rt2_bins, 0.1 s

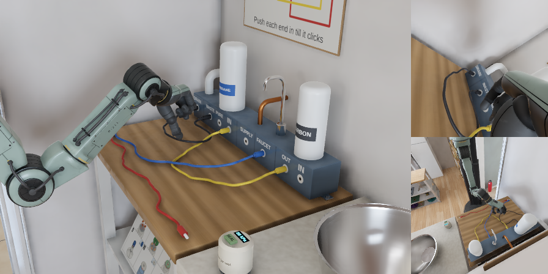R 588 331 947, 36 18 -92, 24 93 28, 42, tips 19 14 144, 19 99 145, 8 52 90, -14 49 79. Base. Camera 568 -889 1465, 6 91 -41, 100 -7 0

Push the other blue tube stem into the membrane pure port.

0 113 138 129 137 142 115 160 128 128 128 128 128 128 128 128 128 128 128 128 128 128 128
